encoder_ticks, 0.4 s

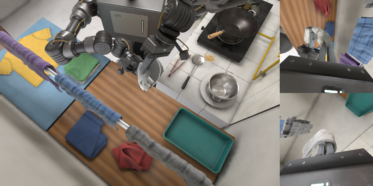R joints 96 5 -72 112 -40 -56 66, 527 177 1105, 68 74 -5, -49 40 -78, 4. L joints 155 29 -113 89 -63 42 33, 531 168 1217, 43 -38 -82, 62 -54 57, 7. Torso joints 547. Base. Camera 841 224 1751, -37 -9 -93, -22 98 -1
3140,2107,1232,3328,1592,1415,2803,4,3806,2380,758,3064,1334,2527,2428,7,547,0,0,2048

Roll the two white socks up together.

3079,2105,1281,3328,1631,1412,2903,0,3804,2380,762,3068,1336,2522,2434,6,548,0,0,2048
